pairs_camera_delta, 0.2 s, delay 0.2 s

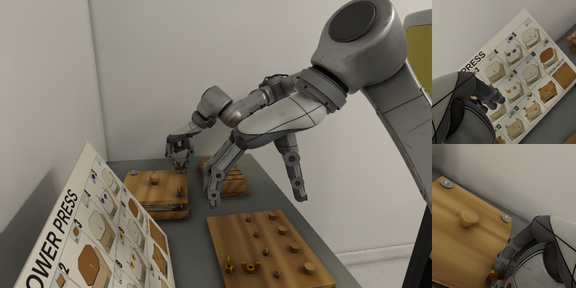R -114 66 895, -2 94 33, -100 -4 6, 8, tips 16 37 134, 26 61 135, 6 62 135, -11 46 60. L 60 68 402, -1 94 33, 100 0 5, 104, tips 9 10 133, 25 -112 135, 6 -113 135, -11 -113 131. Base. Camera 454, 2 -94 -33

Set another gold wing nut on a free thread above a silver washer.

R: position x=+0 y=-17 z=-6 rotation rx=+0.4 ry=-5.2 rz=-1.9 grip=-8 thumb thumb_x=-1 thumb_y=+9 thumb_z=-3 index index_x=-2 index_y=-3 index_z=+0 middle middle_x=+0 middle_y=-5 middle_z=-2 ring ring_x=+0 ring_y=+0 ring_z=+0 | L: position x=+0 y=+0 z=+0 rotation rx=+0.1 ry=+0.0 rz=+0.0 | base forward=+0 left=+0 turn_left=+0.0
